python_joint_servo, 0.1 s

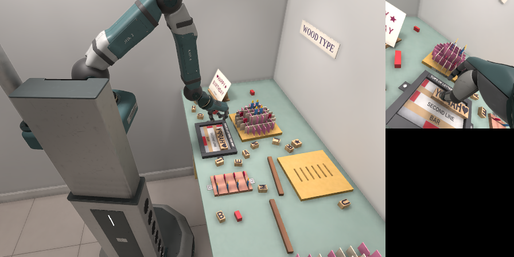R joints 64 49 127 -35 15, 287 -411 96, 17 2 -99, 24 -97 2, 22, tips 15 21 124, 15 73 125, 6 43 74. Torso joints 817. Base. Camera -608 -423 824, 74 11 -66, 11 -99 -5
arm.servo_j([1.116, 0.847, 2.219, -0.611, 0.267])
arm.gripper.move(0.022)
arm.move_thumb(0.015, 0.021, 0.124)
arm.move_index(0.015, 0.073, 0.125)
arm.move_middle(0.006, 0.043, 0.074)
torso.move(0.817)
base.move(0.000, 0.000, 0.000)

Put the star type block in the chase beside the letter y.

arm.servo_j([1.115, 0.691, 2.275, -0.509, 0.268])
arm.gripper.move(0.023)
arm.move_index(0.015, 0.072, 0.125)
arm.move_middle(0.006, 0.044, 0.074)
